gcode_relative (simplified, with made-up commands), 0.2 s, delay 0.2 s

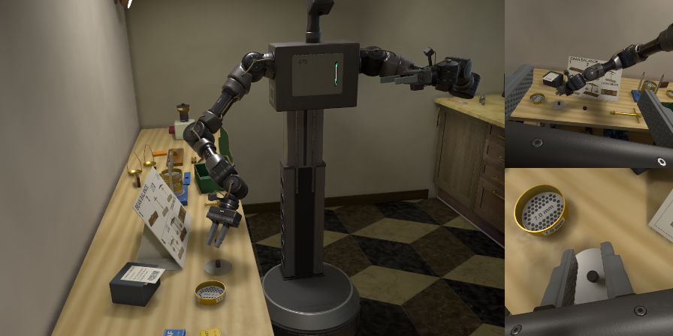R 605 -484 902, 54 -45 -71, -65 -76 -1, 26. L 454 170 1387, 1 -100 -7, -99 0 -13, 110. Base. Camera 1893 -501 1637, -93 11 -35, 13 99 -3

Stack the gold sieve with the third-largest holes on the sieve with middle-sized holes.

M100 (base) 40.9 0.0 0.0
